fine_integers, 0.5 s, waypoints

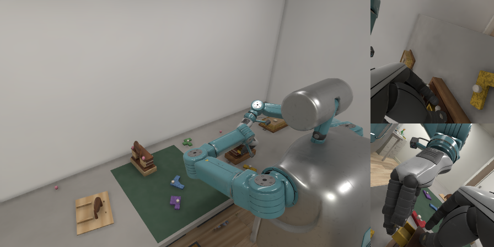R 506 -132 111, -6 37 -93, -16 91 38, 1, tips 15 35 125, 16 58 125, 6 44 74. L 460 -136 83, 39 -1 -92, 1 100 0, 6, tips 16 -32 125, 16 -62 126, 7 -44 74. Base. Camera -161 697 844, 69 -51 -51, -59 -81 1
50559,-13223,11058,2631,-30408,-5984,84,1479,3504,12454,1584,5811,12503,609,4366,7415,46008,-13603,8317,118,27362,-47,626,1571,-3160,12464,1556,-6174,12591,664,-4399,7432,0,0,0

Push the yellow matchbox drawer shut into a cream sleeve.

50581,-13249,10588,2623,-30390,-5961,874,1325,2749,12612,1589,5902,12589,606,4328,7487,47965,-13557,8346,116,27414,-36,581,1421,-3258,12370,1511,-6124,12517,662,-4398,7442,3,-2,0
